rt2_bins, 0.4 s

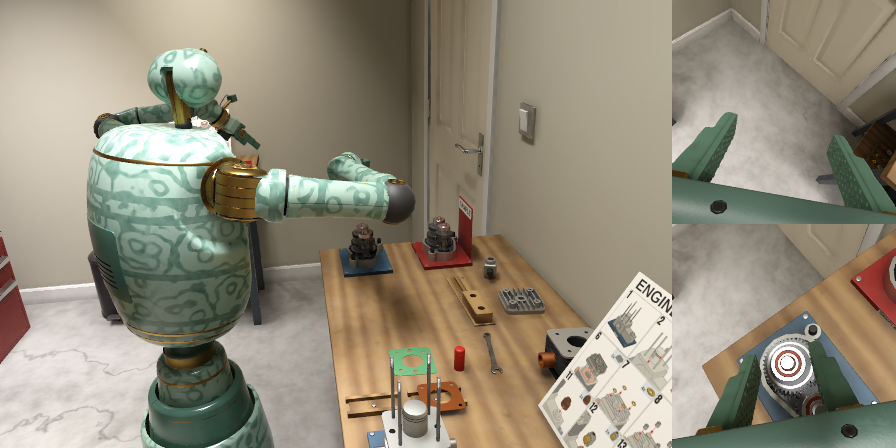R 552 -57 150, 51 30 -81, 51 -86 0, 42. L 483 413 306, 70 -3 -72, -4 -100 -1, 79. Base. Camera -406 -1128 691, 58 72 -37, 76 -64 -6

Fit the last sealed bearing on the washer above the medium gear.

0 111 119 191 128 127 103 157 128 128 128 128 128 128 73 128 128 128
